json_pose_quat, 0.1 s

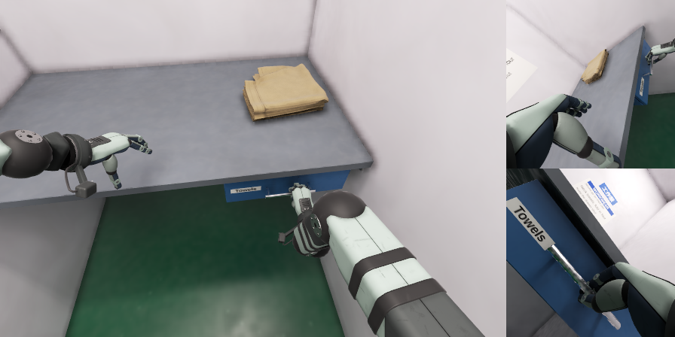R 618 -73 714, 76 18 -62, 60 15 79, 0, tips 13 33 104, 18 42 105, 4 38 101, -11 38 102. L 468 309 966, 20 -7 -98, -91 37 -21, 81, tips 13 11 103, 18 -88 105, 3 -90 106, -11 -90 102. Base. Head 6 49. Camera 132 9 1374, 66 6 -75, 10 -100 0
{"right": {"position": [0.618, -0.073, 0.714], "rotation": [0.271, 0.554, 0.709, 0.342], "gripper": 0.000, "thumb": [0.013, 0.033, 0.104], "index": [0.018, 0.042, 0.105], "middle": [0.004, 0.038, 0.101], "ring": [-0.011, 0.038, 0.102]}, "left": {"position": [0.468, 0.309, 0.966], "rotation": [0.063, -0.557, 0.824, -0.084], "gripper": 0.081, "thumb": [0.013, 0.011, 0.103], "index": [0.018, -0.088, 0.105], "middle": [0.003, -0.090, 0.106], "ring": [-0.011, -0.090, 0.102]}, "base": [0.000, 0.000, 0.000], "head": [0.098, 0.849]}

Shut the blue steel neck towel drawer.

{"right": {"position": [0.618, -0.074, 0.717], "rotation": [0.273, 0.555, 0.709, 0.340], "thumb": [0.013, 0.034, 0.103], "index": [0.019, 0.043, 0.105], "middle": [0.004, 0.040, 0.101], "ring": [-0.011, 0.040, 0.102]}, "left": {"position": [0.467, 0.309, 0.967], "thumb": [0.013, 0.011, 0.104], "index": [0.018, -0.089, 0.105], "middle": [0.003, -0.089, 0.105]}}
